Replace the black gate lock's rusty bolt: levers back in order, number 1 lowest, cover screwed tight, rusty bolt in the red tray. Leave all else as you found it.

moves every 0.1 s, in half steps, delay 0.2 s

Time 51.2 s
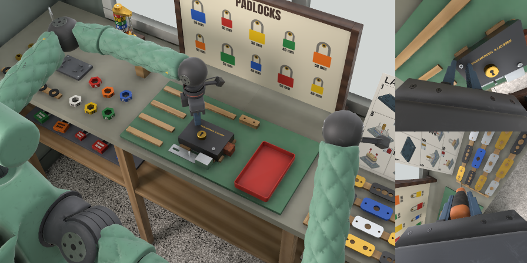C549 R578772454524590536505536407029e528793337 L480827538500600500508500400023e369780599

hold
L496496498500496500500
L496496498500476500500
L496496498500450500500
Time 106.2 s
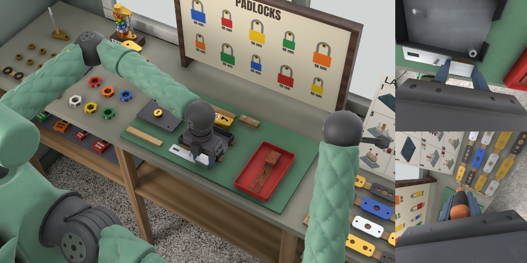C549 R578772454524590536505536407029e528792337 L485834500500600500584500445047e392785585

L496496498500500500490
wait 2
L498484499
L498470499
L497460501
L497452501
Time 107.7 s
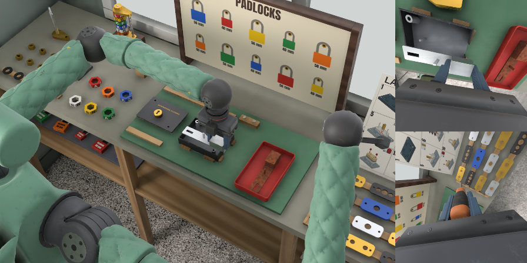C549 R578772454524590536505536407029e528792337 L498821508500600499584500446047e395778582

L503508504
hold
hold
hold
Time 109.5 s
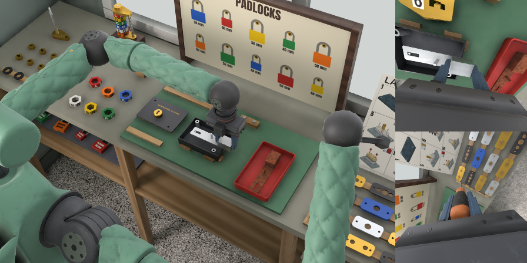C549 R578772454524590536505536407029e528792337 L503827511500600500584500446047e397781581

hold
L496504498
L496512498
L498516499
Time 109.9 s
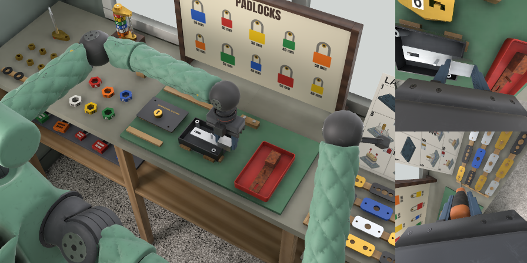C549 R578772454524590536505536407029e528792337 L503827511500600499584500446047e397781581

L498514499
L496510498
L496506500
hold
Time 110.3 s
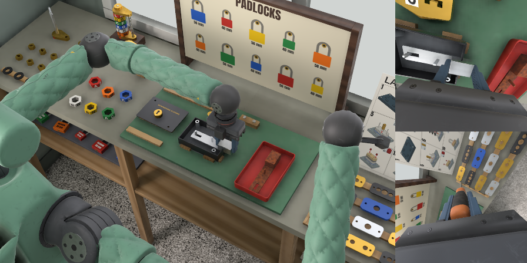C549 R578772454524590536505536407029e528792337 L503832511500600499584500446047e397784581

hold
L498496499
hold
L498498499500500500510
L498498499500500500508
hold
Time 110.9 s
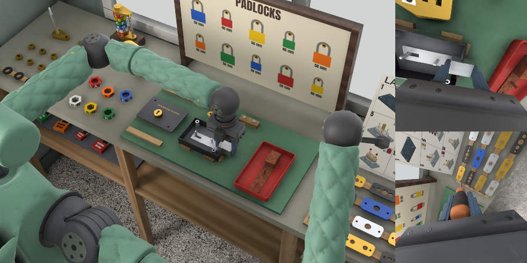C549 R578772454524590536505536407029e528792337 L503833511500600500584500446047e397784581

hold
hold
hold
hold
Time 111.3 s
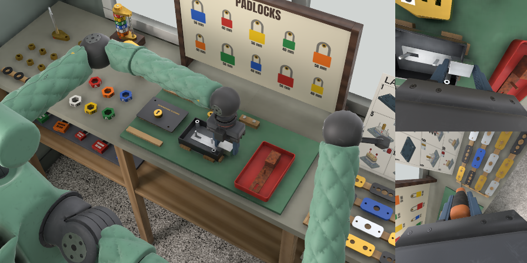C549 R578772454524590536505536407029e528792337 L503833511500600500584500446055e397784581

hold
L496482498
L497466501
L496452503
L497448507500500500513
L492454531
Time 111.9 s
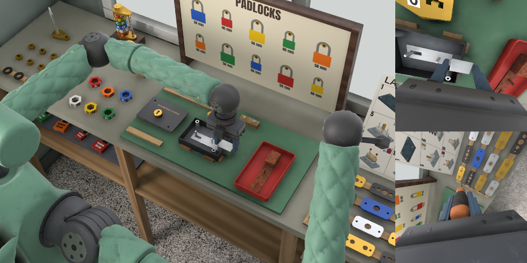C549 R578772454524590536505536407029e528792337 L503829512500600500584500446055e397783581

L488468558500500500523
L486482582
L483492592500500500514
L482498589
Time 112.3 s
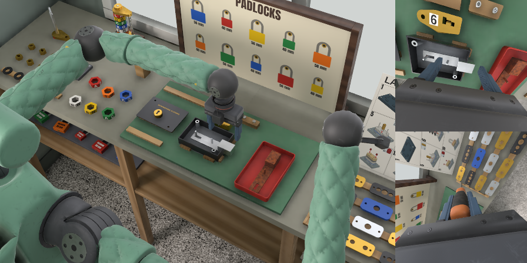C549 R578772454524590536505536407029e528792337 L501821520500600500584500446084e394778584

L485500579503500499505
L490498559
L492496540
L495496520500500500500
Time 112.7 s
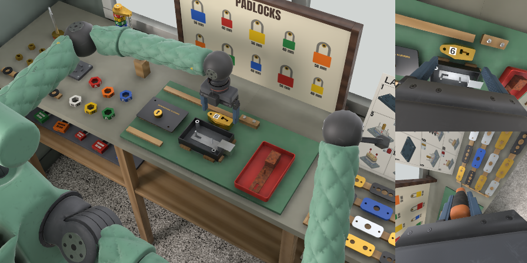C549 R578772454524590536505536407029e528793337 L499821539500600500584500446103e384778590

hold
hold
hold
hold
hold
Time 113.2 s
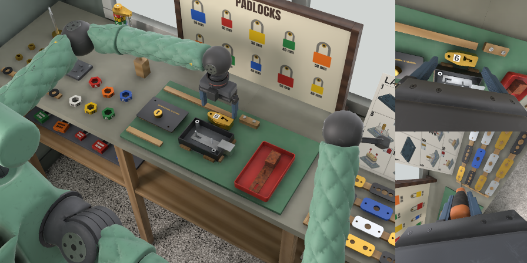C549 R578772454524590536505536407029e528793337 L498821543500600500584500446103e382778592

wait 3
L498510499
L498524499
L496538500
L496544500
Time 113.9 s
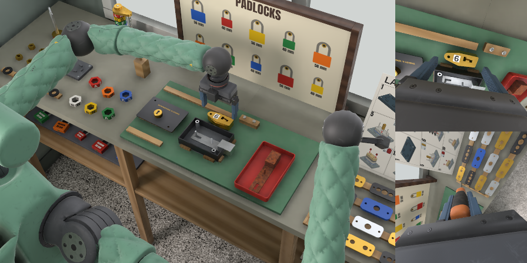C549 R578772454524590536505536407029e528793337 L498823542500600500584500446103e382779592

L496546500
L498536499
L498526499
L498518499
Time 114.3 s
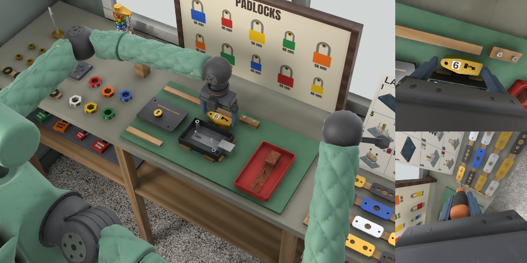C549 R578772454524590536505536407029e528793337 L498833543500600500584500446103e382784592

L497508501
hold
L498498499500500500460
L498498499500500500460
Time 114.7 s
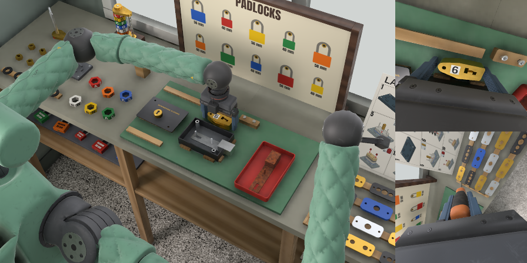C549 R578772454524590536505536407029e528793337 L498836543500600500584500446103e382787592

L498498499500500500460
L496498500500500500490
L496498500500500500490
L498498499500500500490
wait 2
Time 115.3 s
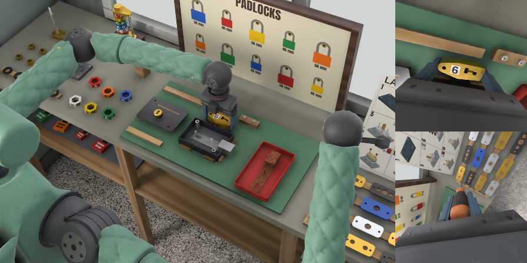C549 R578772454524590536505536407029e528793337 L498836543500600500584500446091e382787592

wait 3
L496486500
L496472500
L498458499
L497450496
L491448487
